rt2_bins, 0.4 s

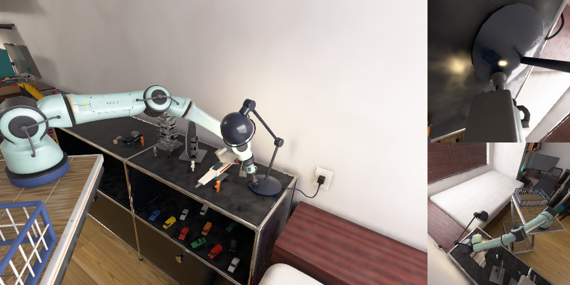R 332 -851 35, -13 -41 -90, -21 -88 43, 40. Camera -515 -500 695, 87 -16 -47, -17 -99 3

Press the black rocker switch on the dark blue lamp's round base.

0 149 144 194 128 128 128 0
